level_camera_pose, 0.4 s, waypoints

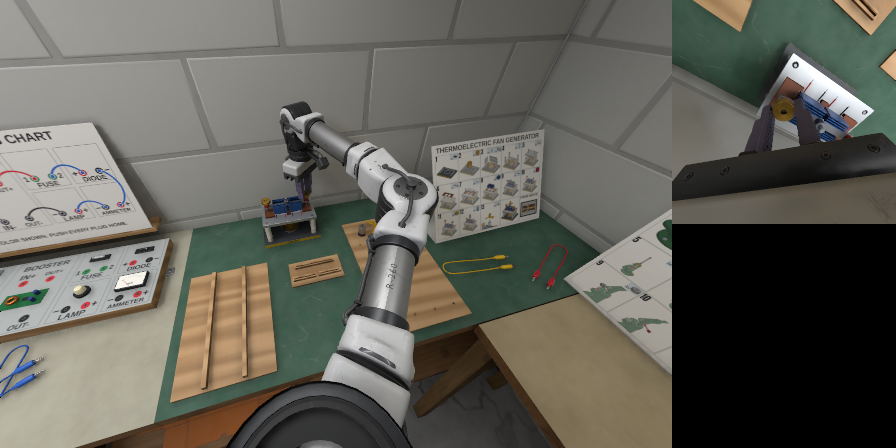R -95 451 615, 0 100 1, -49 0 -87, 26. Base. Camera 590, 0 69 72, 100 0 0
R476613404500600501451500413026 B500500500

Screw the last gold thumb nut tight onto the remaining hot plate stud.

R476613404500600500452500412041
